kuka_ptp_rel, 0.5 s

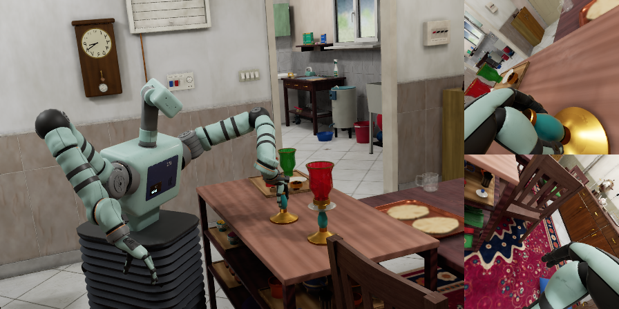R joints 20 145 -51 135 42 1 84, 353 -437 83, -9 1 -100, 100 1 -9, 81, tips 13 -10 103, 18 89 104, 3 90 105. L joints 114 60 -107 110 -133 120 -60, 491 251 71, 0 0 -100, 2 -100 0, 39, tips 13 -14 105, 18 -65 106, 3 -65 105. Torso joints 157. Base. Camera 1194 -1358 683, -48 85 -23, 88 47 -9

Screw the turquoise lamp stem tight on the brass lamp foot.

R: PTP_REL {A1 0.10, A2 0.01, A3 -0.11, A4 0.04, A5 -0.03, A6 0.01, A7 -0.03}
L: PTP_REL {A1 -8.65, A2 -2.37, A3 9.09, A4 -21.22, A5 16.27, A6 12.89, A7 26.63}
L: GRIP(38.9)
